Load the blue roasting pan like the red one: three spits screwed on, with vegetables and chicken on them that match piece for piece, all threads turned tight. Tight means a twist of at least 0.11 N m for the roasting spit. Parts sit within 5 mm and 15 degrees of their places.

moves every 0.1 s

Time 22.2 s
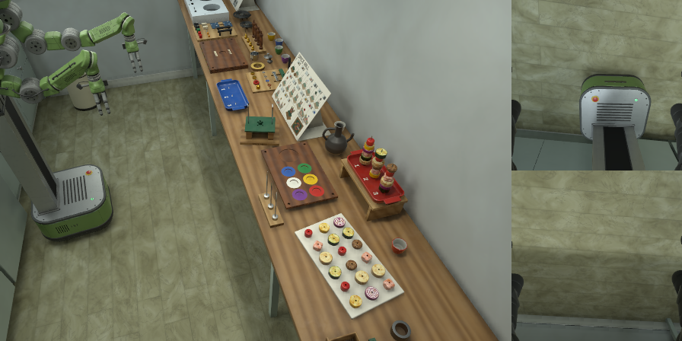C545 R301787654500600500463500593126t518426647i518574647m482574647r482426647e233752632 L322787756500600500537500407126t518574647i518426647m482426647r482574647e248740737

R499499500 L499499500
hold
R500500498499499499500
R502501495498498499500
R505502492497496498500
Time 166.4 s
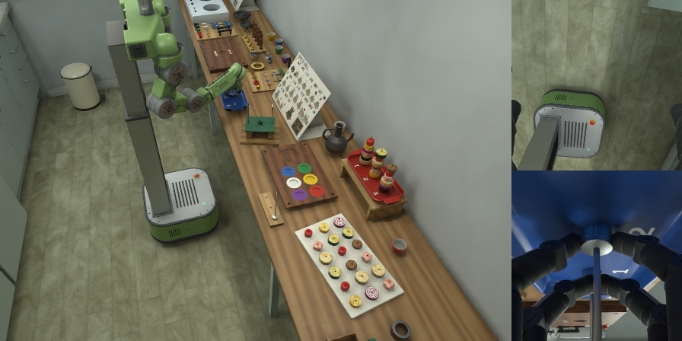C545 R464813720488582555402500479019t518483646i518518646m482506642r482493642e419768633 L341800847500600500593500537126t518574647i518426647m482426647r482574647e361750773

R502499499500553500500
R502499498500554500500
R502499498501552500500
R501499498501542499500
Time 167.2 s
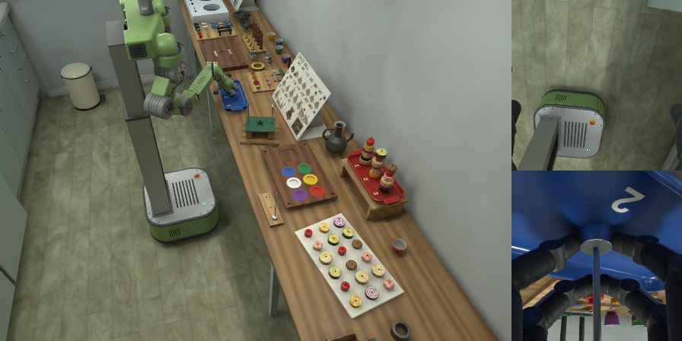C545 R466813720540582541429500570020t519482646i518517646m482506642r482493642e408768625 L342800847500600500593500537126t518574647i518426647m482426647r482574647e361750773

hold
Rt500514495i500479491m500491496r500509496
Rt500525488i500464480m500477486r500523486
R500498499500501500500t500534480i500453467m500466475r500534475
R500498498500508500500i500453466m500467474e501505505 Le500499501
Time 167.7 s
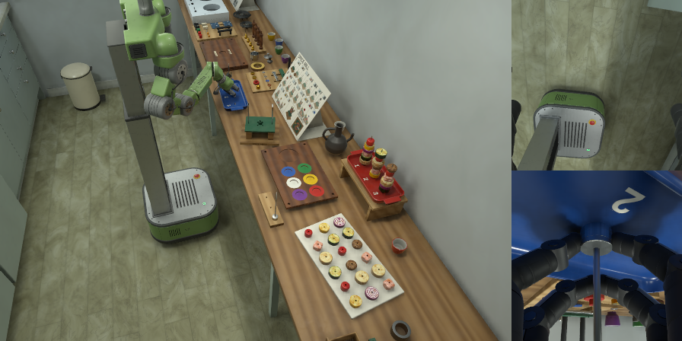C545 R467813720541582540430500571017t519484646i518517646m482504641r482495641e408768625 L342800847500600500593500537126t518574647i518426647m482426647r482574647e361750773

R500498498500516500500t500535479i500452465m500466474r500535474
R499498498500520500500
R499498498500521500500
R500498498500521500500
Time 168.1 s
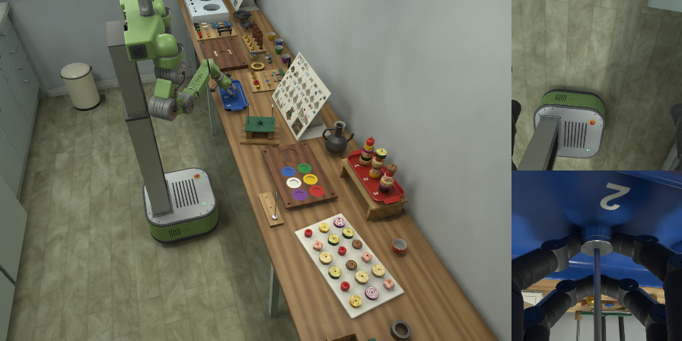C545 R467813719551582526454500589017t519484645i518517646m482505641r482495641e409769629 L342800847500600500593500537126t518574647i518426647m482426647r482574647e361750773

R500498498500521500500
R499497498500521500500
R499498498501521500500
R499498498501521501500
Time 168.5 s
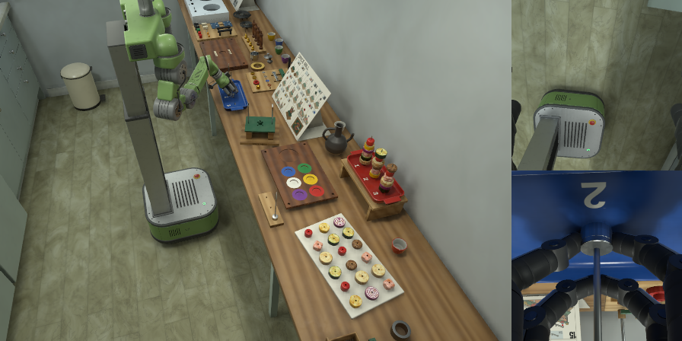C545 R467813718557582512480500598017t519484645i518517646m482505641r482495641e410767637 L342800847500600500593500537126t518574647i518426647m482426647r482574647e361750773

R499498498500521501500
R499497499500520500500
R499497499500517500500
R499497499501510500500
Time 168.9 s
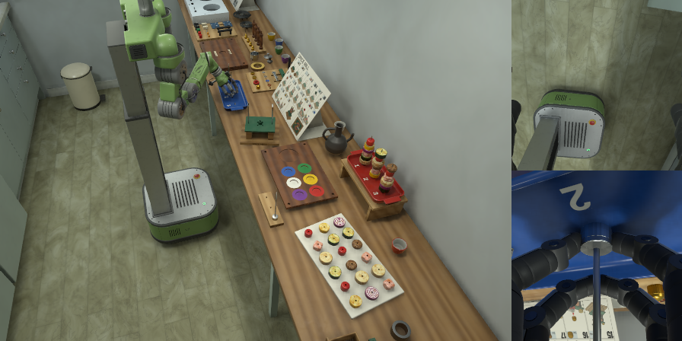C545 R467813717557582494510501600017t519484646i518516646m482505641r482495641e412764646 L342800847500600500593500537126t518574647i518426647m482426647r482574647e361750773

R499497499501504500500
hold
hold
R499497499501506501500
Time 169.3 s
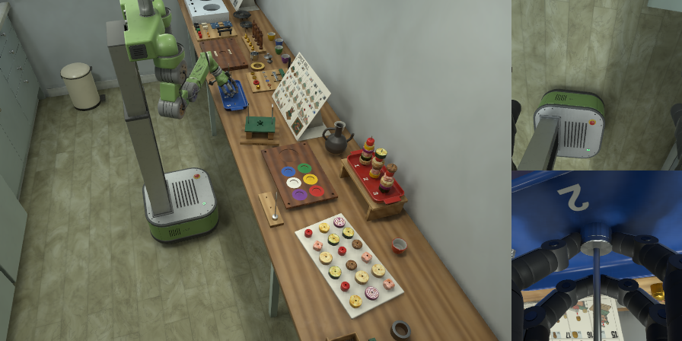C545 R467813717557582493512500599017t519484645i518517646m482505641r482495641e412764646 L342800847500600500593500537126t518574647i518426647m482426647r482574647e361750773

R499498499501511501500e503501514 Le500499501
R499498499500513500500
R499497499500512500500
R499497499500508500500
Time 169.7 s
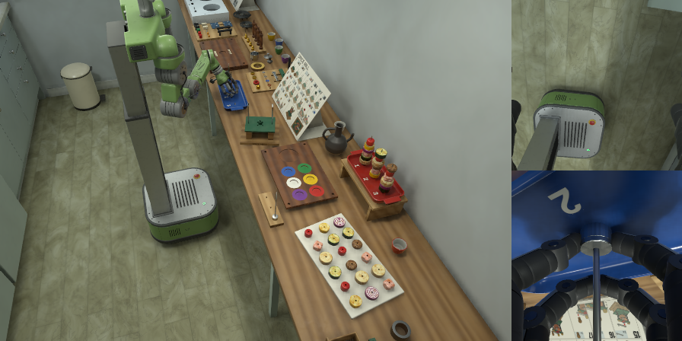C545 R467813717555582483529500596017t519483646i518516646m482505641r482495641e414764652 L342800847500600500593500537126t518574647i518426647m482426647r482574647e361750773

hold
hold
R499498499501506500500
R499498499501512500500
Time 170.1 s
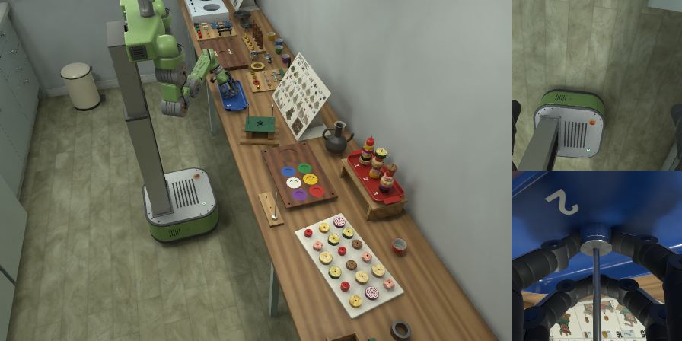C545 R467813717554582480535500594017t519483646i518516646m482505641r482495641e414763653 L342800847500600500593500537126t518574647i518426647m482426647r482574647e361750773

R499498499500513501500
R499497499500512501500
R499497499501508500500
hold
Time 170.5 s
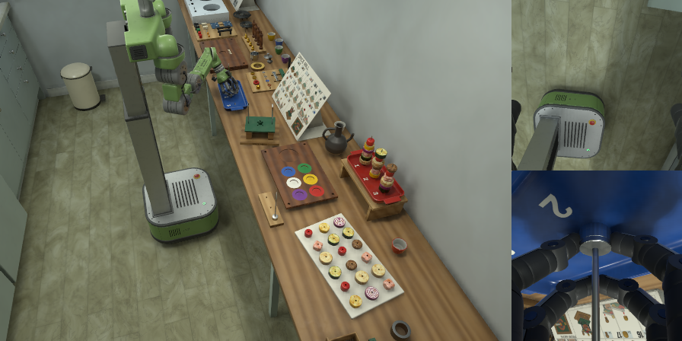C545 R467813716551582473547500588017t518483646i518516645m482505641r482495641e416760658 L342800847500600500593500537126t518574647i518426647m482426647r482574647e361750773

Ri501453467
hold
Rt500528485i501462478m500473482r500527482
Rt500510496i500485495m500490495r500510495
Rt500499500i500500501m500500501r500500501
Rt500499500i500501500m500501500r500499500
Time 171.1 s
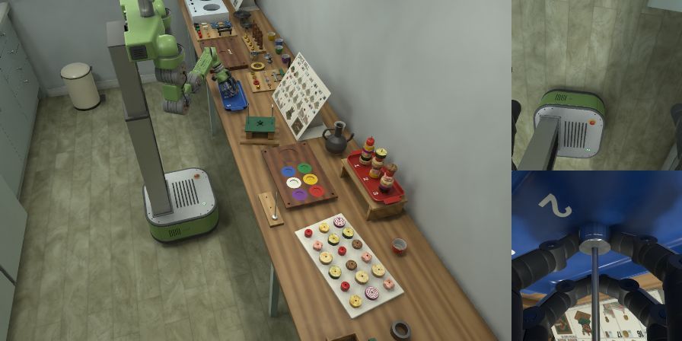C545 R467813716551582473547500588020t518481647i518517647m482506643r482494642e416760658 L342800847500600500593500537126t518574647i518426647m482426647r482574647e361750773

Rt500500499i500502499m500501499r500499499
Rt500500499i500502499m500501499r500499499
Rt500496500i500504500m500507501r500493501
Rt500495500i500505500m500511503r500489503
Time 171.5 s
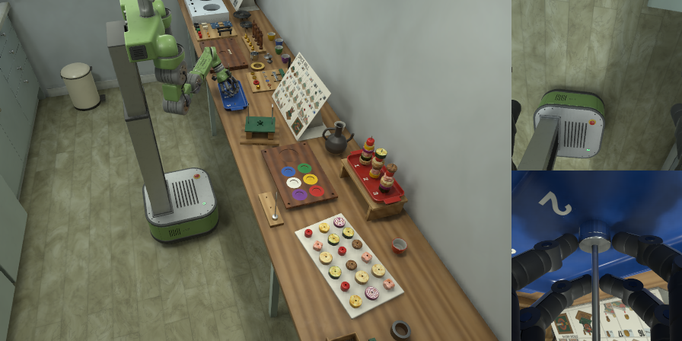C545 R467812716550582473548500588028t518477646i518521646m482511643r482489643e416760658 L342800847500600500593500537126t518574647i518426647m482426647r482574647e361750773

Rt500497500i500503500m500512503r500488503
Rt501500500m500509503r500491503
Rm500506502r500494502
Rt500501500r500496501
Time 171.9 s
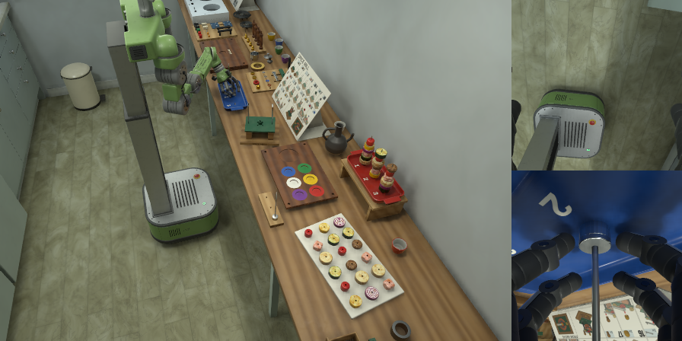C545 R467813716550582473548500588031t519476646i518523646m482522646r482478646e416760658 L342800847500600500593500537126t518574647i518426647m482426647r482574647e361750773

hold
Rm500501500
Rm500501500
R500500499500499500500
R500500499500491500500
R500500499500482500500
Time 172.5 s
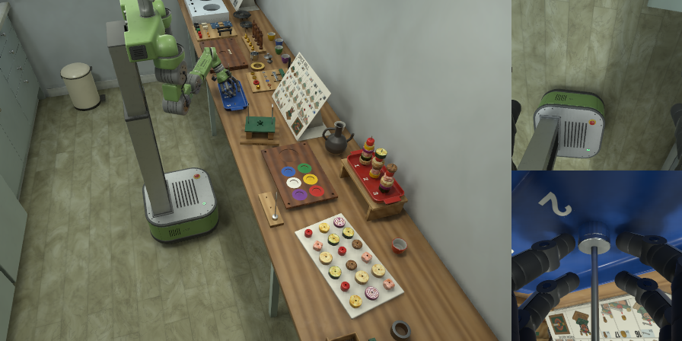C545 R467813717552582475543500590031t518476646i518523646m482523647r482477646e415761657 L342801847500600500593500537126t518574647i518426647m482426647r482574647e361750773

R499500499500471500500
R499500499500464500500
R500500499500467499500
R500499500500476499500t500502500i500498500m500497500r500502500
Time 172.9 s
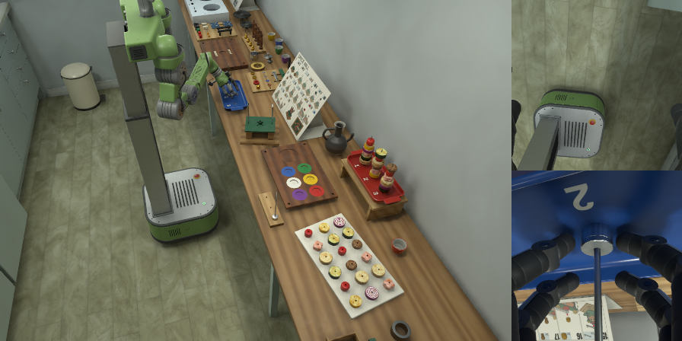C545 R467813717557582501498500600031t518476646i518523646m482523647r482477646e411767642 L342800847500600500593500537126t518574647i518426647m482426647r482574647e361750773

R500499500500487500500t500508500i500493500m500492500r500508500
Rt500504500i500498500m500498500r500502500
Rt500503499i500494498m500494498r500506498
Rt500505497i500489496m500490496r500510496
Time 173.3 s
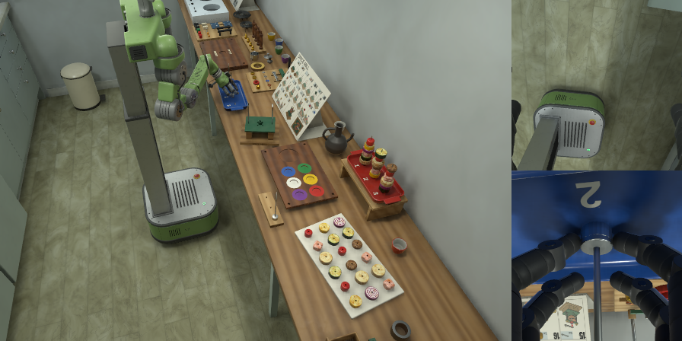C545 R467813718557582508487500599024t518481646i518520646m482519647r482481646e411768639 L342800847500600500593500537126t518574647i518426647m482426647r482574647e361750773

Rt500510496i500485495m500485494r500514495
Ri500487495
Rt500510497i500485495m500493498r500507498
Rt500510497
hold
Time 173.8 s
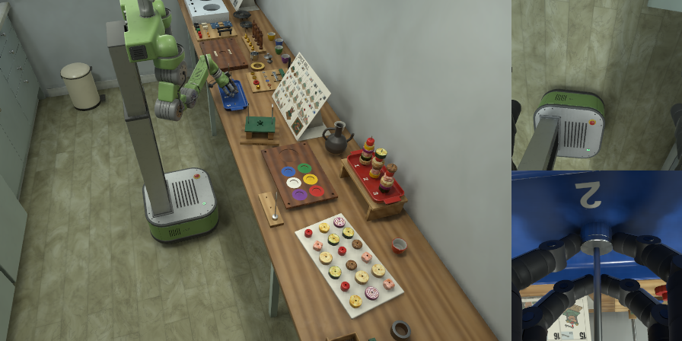C545 R467813718557582507487500599020t518482646i518518646m482506642r482493642e411768639 L342800847500600500593500537126t518574647i518426647m482426647r482574647e361750773

Ri500484495
Rt500514495i500479492m500491496r500509496
Rt500525488i500465481m500477486r500523486
Rt500534480i500454468m500467475r500534475
Rt500534479i500453467m500467474r500534474
R499500499500501500500t500535479i500452466m500466474r500535474
R499499499500505500500
R499499499500510500500
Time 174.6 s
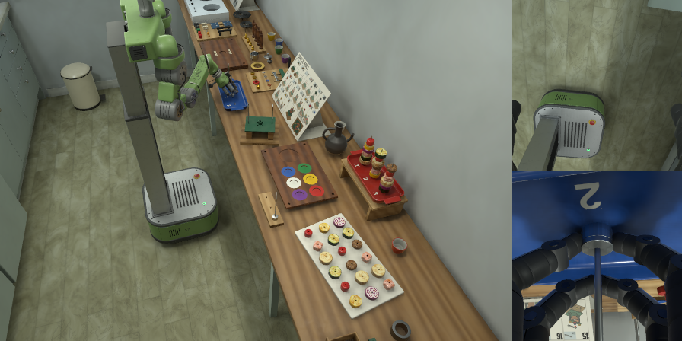C545 R467813718557582505491500600018t519484645i518517646m482504641r482495642e411768640 L342800847500600500593500537126t518574647i518426647m482426647r482574647e361750773

R499499499500512500500
R499499499500512500500
hold
R500498498500503500500
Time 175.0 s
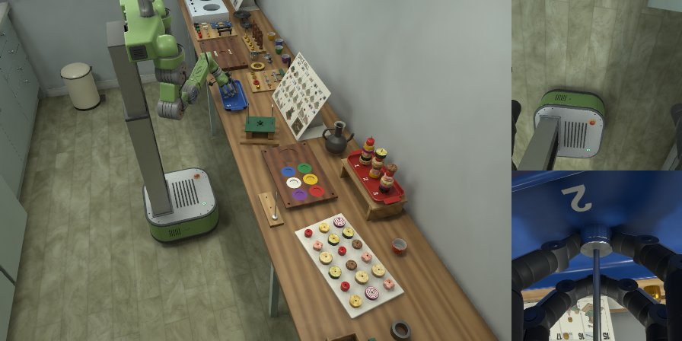C545 R467813717557582497505500600017t518484646i518516645m482504641r482495642e412766645 L342800847500600500593500537126t518574647i518426647m482426647r482574647e361750773

hold
hold
Rt500527486i500462478m500473482r500527482
Rt500510496i500485495m500490495r500510495
Rt500499500i500500501m500500501r500500501
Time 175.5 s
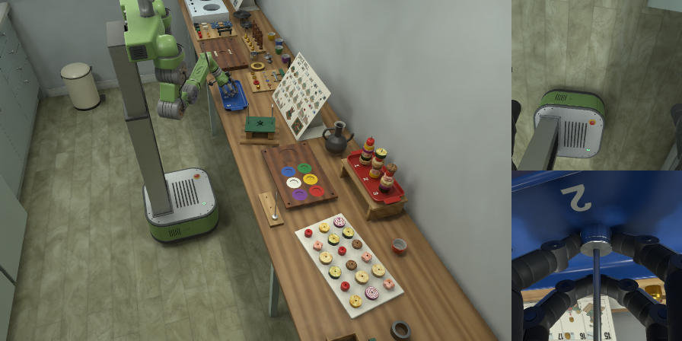C545 R467813717557582496506500600018t518483646i518517645m482505642r482495642e412766645 L342800847500600500593500537126t518574647i518426647m482426647r482574647e361750773

Rt500499500i500501500m500501500r500499500
Rt500499499i500501499m500501499r500499499
Rt500499499i500501499m500501499r500499499
R499500499t500496500i500503500m500507501r500494501
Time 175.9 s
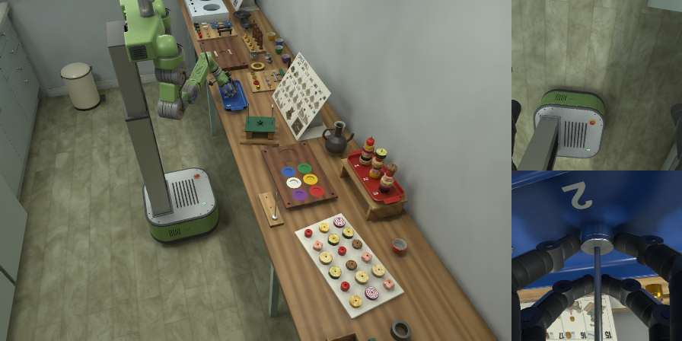C545 R468813717557582496506500600024t518481645i518520646m482507642r482492642e412766645 L342800847500600500593500537126t518574647i518426647m482426647r482574647e361750773

Rt500495501i500504500m500512503r500489503
Ri500504501m500512504r500488504
Rt501499501i500501501m500510503r500491503
Rr500494501
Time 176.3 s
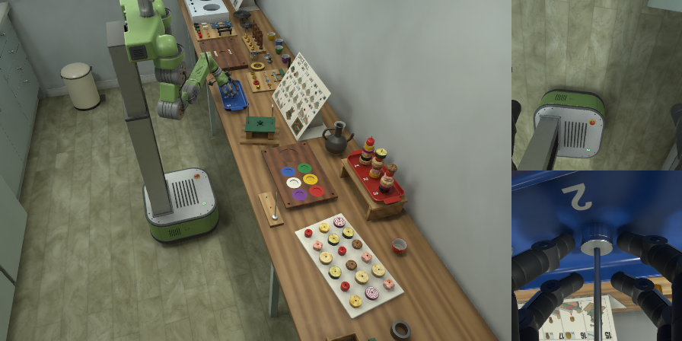C545 R467813717557582496506500600032t518476647i518524646m482520646r482480646e412766645 L342800847500600500593500537126t518574647i518426647m482426647r482574647e361750773

Rm500504501
Rr500498500
hold
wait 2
R488493499t499500500
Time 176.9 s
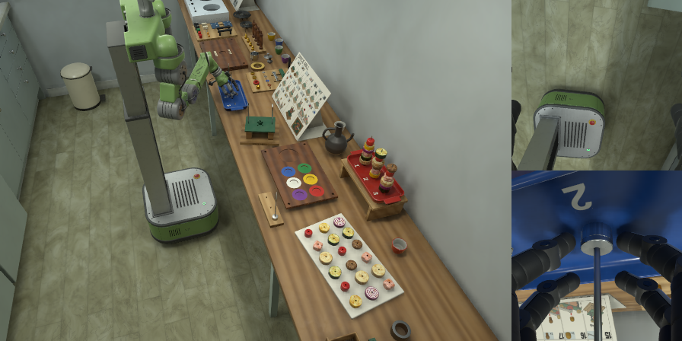C545 R467813717557582496507500600031t519477647i518523647m482523647r482477646e412766645 L342800847500600500593500537126t518574647i518426647m482426647r482574647e361750773

R475484498t499499500i500501500m500501500r500498501
R465474491t500499500
R464468479m500501500r500499500
R481466463
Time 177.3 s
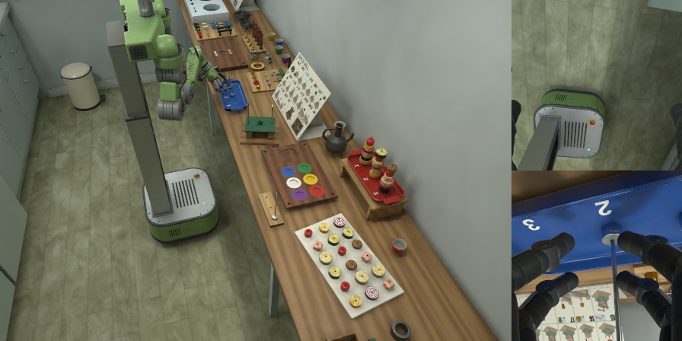C545 R453801712557582497506500600033t518476647i518524647m482524647r482476647e408764640 L341801847500600500593500537126t518574647i518426647m482426647r482574647e361750773

R505467450
R528468451
R543468458
R551470465
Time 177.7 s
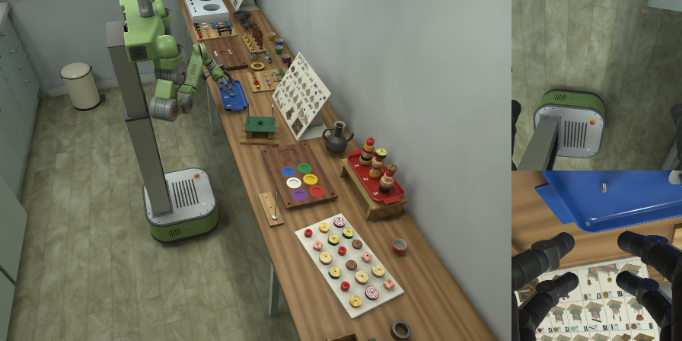C545 R466787692557582497506499600033t519476647i518524647m482524647r482476647e408768628 L342800846500600500593500537126t518574647i518426647m482426647r482574647e361750773

R554470468
R555469468
R554469467500501499500
R554470466
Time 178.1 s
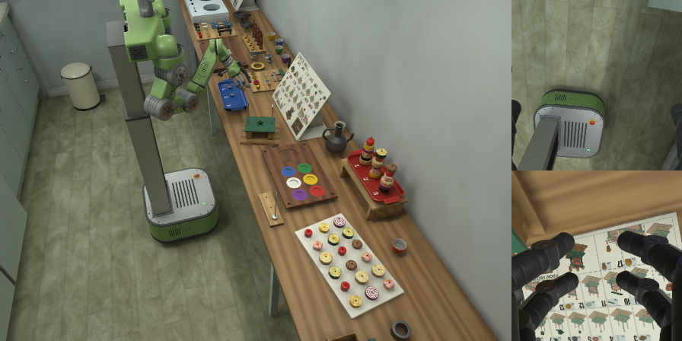C545 R488775679556582497506500600033t519476647i518524647m482524647r482476646e413767630 L341800847500600500593500537126t518574647i518426647m482426647r482574647e361750773

R553471465500502499500
R552472462500503499500
R550473459500503499500
R547475454500504499500
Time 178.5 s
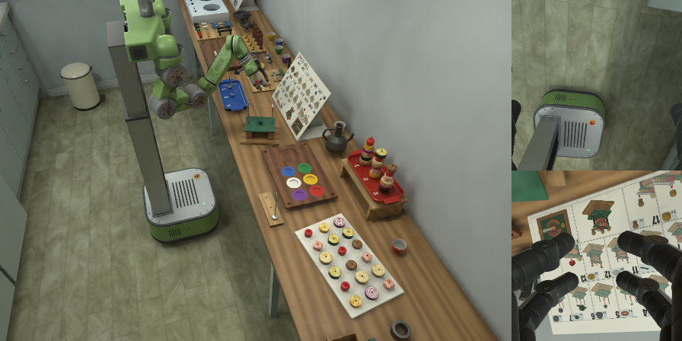C545 R510763663556583495510500599033t519476647i518524647m482524647r482476646e425762633 L342800847500600500593500537126t518574647i518426647m482426647r482574647e361750773

R543477449499506499500
R538480443499508499500
R533484439500509499500
R526489436500510499500
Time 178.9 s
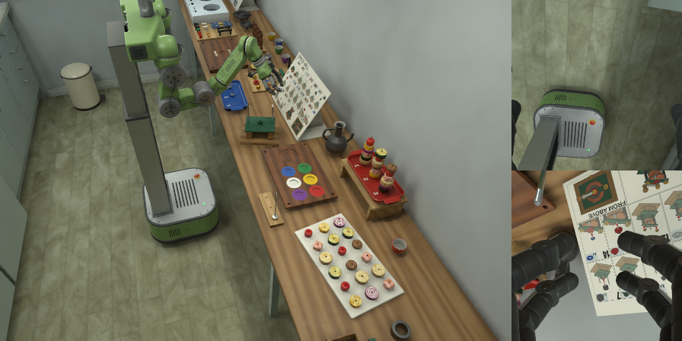C545 R525756638555583488521500598033t519476647i518524647m482524647r482476646e436756629 L342800847500600500593500537126t518574647i518426647m482426647r482574647e361750773

R520492432500512499500
R513497430500513499500
R508501430499513499500
R504506430499513499500
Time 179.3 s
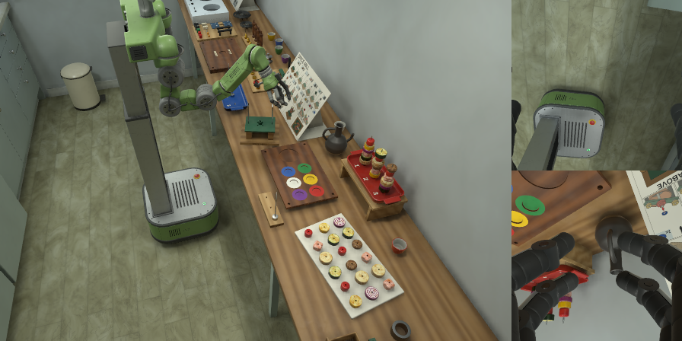C545 R530756609552582478539500592033t519476647i518524647m482524647r482476646e440755621 L342800847500600500593500537126t518574647i518426647m482426647r482574647e361750773

R501509429499513499500
R499513430500512499500
R497516430500510499500
R495519432499509500500
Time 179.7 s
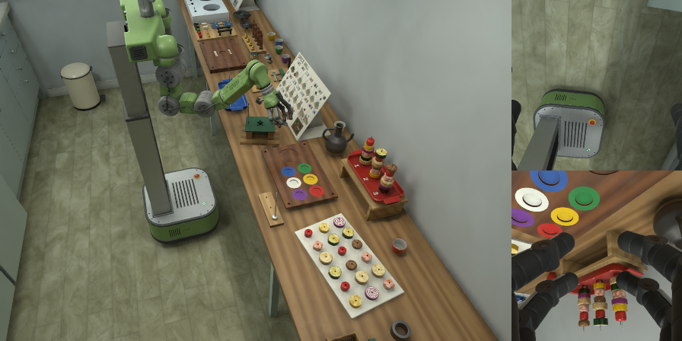C545 R529762580549582470553499585033t519476647i518524647m482524647r482476646e440758612 L342800847500600500593500537126t518574647i518426647m482426647r482574647e361750773

R493521433499509500500
R491524433499509500500
R490526435499508499500
R489528435500507499500
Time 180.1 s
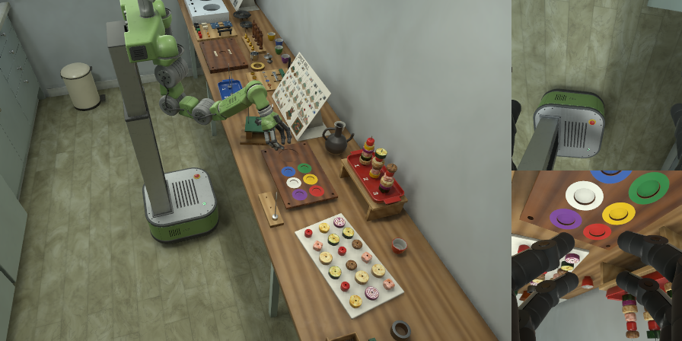C545 R526771556545582465561500579033t519476647i518524647m482524647r482476646e439762603 L342800847500600500593500537126t518574647i518426647m482426647r482574647e361750773

R487529436500506500500
R486530437499506500500
R486530438499506499500
R486531437499505499500
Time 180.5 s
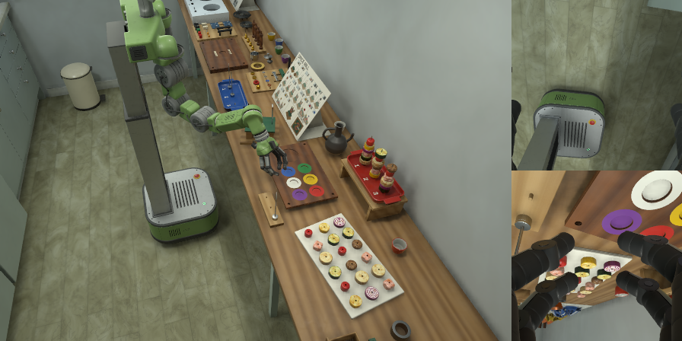C545 R520785526542582461569499573033t519476647i518524647m482524647r482476646e438766594 L342800847500600500593500537126t518574647i518426647m482426647r482574647e361749773

R487530438499505500500
R487530439499506500500
R487528442499506500500
R489523454499504499500
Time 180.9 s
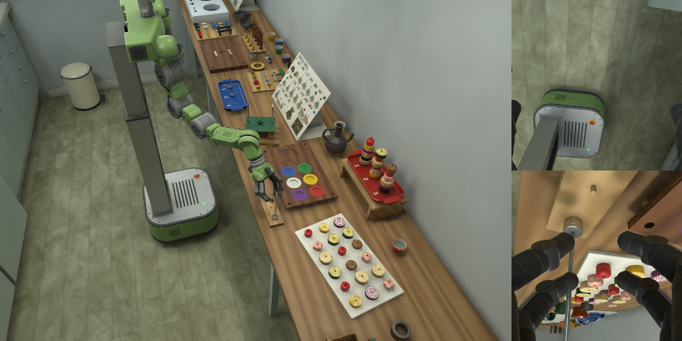C545 R514798501538582458574500568033t519476647i518524647m482524647r482476646e439767583 L342800846500600500593500537126t518574647i518426647m482426647r482574647e361749773

R492515468499503499500
R495507483
hold
hold
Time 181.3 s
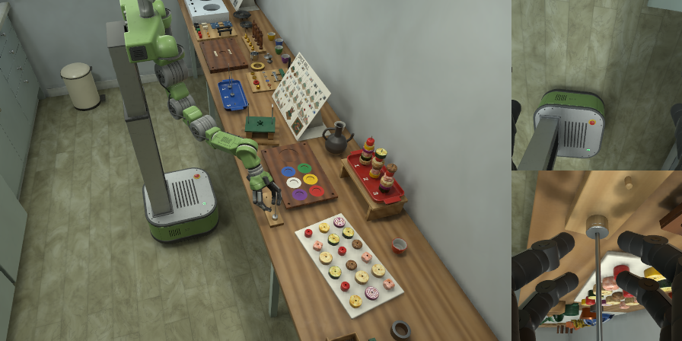C545 R513800495538582457575500566033t519476647i518524647m482524647r482476646e440767579 L342800846500600500593500537126t518574647i518426647m482426647r482574647e361750773

R499500500
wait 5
R500500500
hold
hold
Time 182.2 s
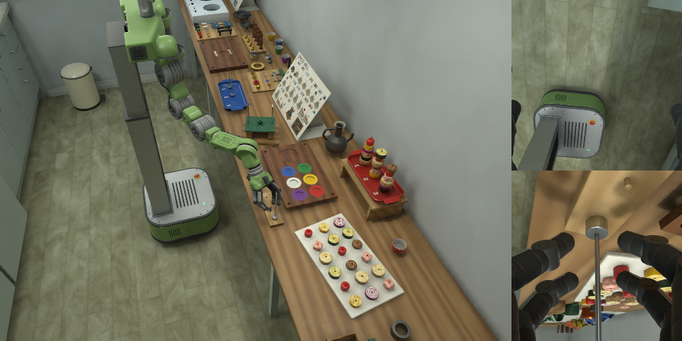C545 R513801495538582457575500566033t519476647i518524647m482524647r482476646e439767579 L342800847500600500593500537126t518574647i518426647m482426647r482574647e361750773

R499500500
hold
R502503497e501493499
R506508492e504492495
R509513488
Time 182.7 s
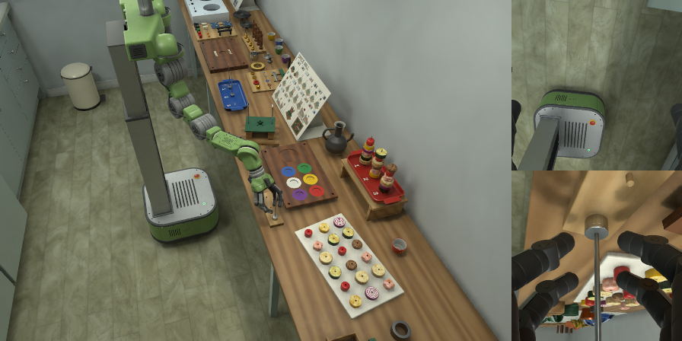C545 R514802494538582457575500566033t519476647i518524647m482524647r482476646e440765578 L342800847500600500593500537126t518574647i518426647m482426647r482574647e361749773

R511517487
R511515487500500500500
R509516490
R505512493
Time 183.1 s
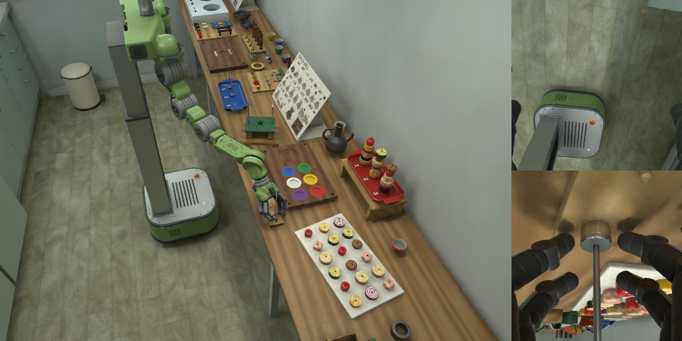C545 R519809489538582457575500566033t519476647i518524647m482524647r482476646e444763573 L342800846500600500593500537126t518574647i518426647m482426647r482574647e361749773

hold
R499501500
Rt500503500i500497500m500497500r500503500
Rt500509500i500492500m500491500r500508500
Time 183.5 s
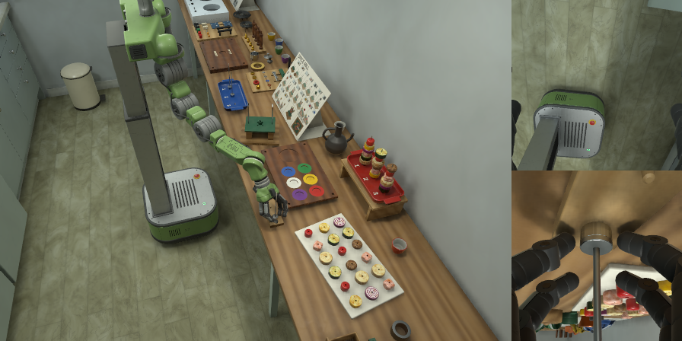C545 R519810488538582457575500566030t518477647i518523647m482523647r482477647e445763573 L342800847500600500593500537126t518574647i518426647m482426647r482574647e361749773

Rt500504500i500497500m500497500r500503500
Rt500506498i500491498m500492498r500508498
Rt500510496i500485495m500486495r500514495
Ri500485495m500486495r500514495
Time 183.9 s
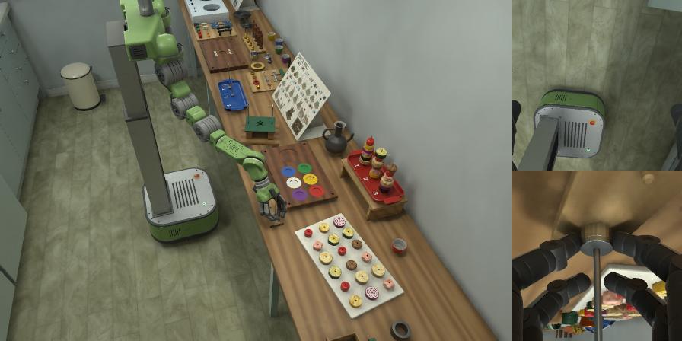C545 R519811488538582457575500566019t518483646i518518646m482510644r482489644e445763573 L342800847500600500593500537126t518574647i518426647m482426647r482574647e361749773

Rt500510496i500485494m500490496r500510496
Rt500511496i500485494m500495498r500505498
Rt500507498i500490497m500501501r500499501
Rt500504499i500495499m500505502r500495502
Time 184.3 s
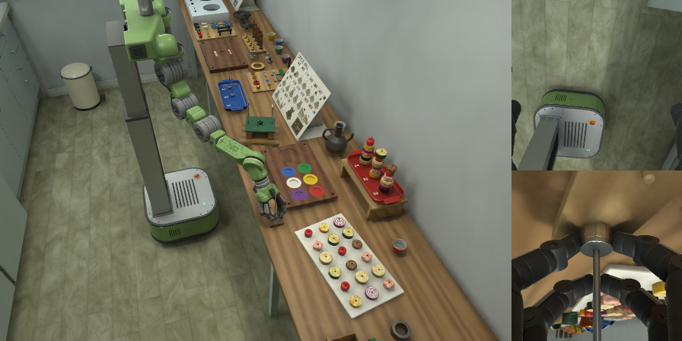C545 R519811488538582457575500566019t518483646i518517646m482507643r482492643e445763573 L342800847500600500593500537126t518574647i518426647m482426647r482574647e361749773

hold
R499499499i500494498
R500490499
R500480500
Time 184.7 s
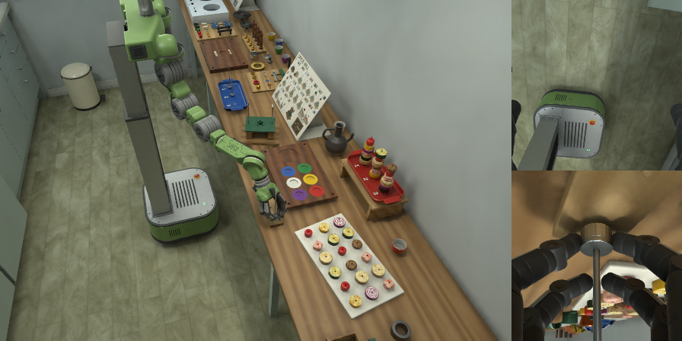C545 R519808488538582457575500566020t518482646i518518646m482511644r482489644e445763573 L342800846500600500593500537126t518574647i518426647m482426647r482574647e361749773

R500469501
R500463504500498500500t500505498i500493498m500499500
R504459519500493500500t500506498i500491497m500498499r500502499
R507458534500488500500t500507497i500489496m500496498r500504498
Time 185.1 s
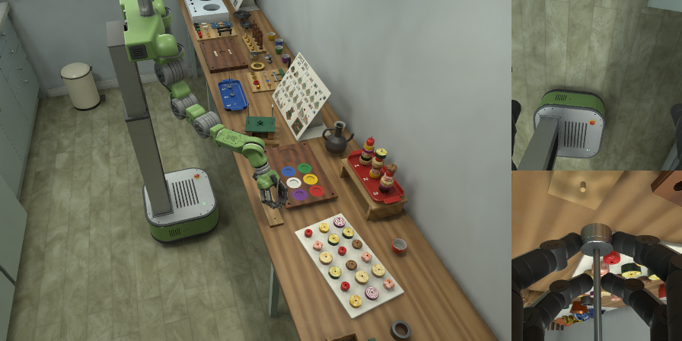C545 R520794492540582459572500569020t518482646i518518646m482510644r482489644e445759574 L342800846500600500593500537126t518574647i518426647m482426647r482574647e361749773

R509460543500484500500t500509497i500488496m500495498r500505498
R510461547501483500500t500510496i500486495m500495498r500505498
R510463548501483500500t500510496i500484494m500495498r500505498
R510463548501482500500
